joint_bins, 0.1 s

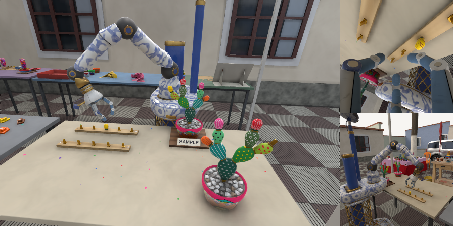R joints 44 44 -17 93 27 73 94, 342 -298 116, -1 49 -87, -98 -19 -9, 50, tips 0 -33 147, 28 17 147, -28 16 147. Torso joints 582. Base. Camera 1090 144 506, -90 -12 -41, -14 99 2

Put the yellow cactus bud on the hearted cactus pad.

131 133 126 124 129 130 130 90 128 128 128 128 128 128 128 128 128 128 128 128 128
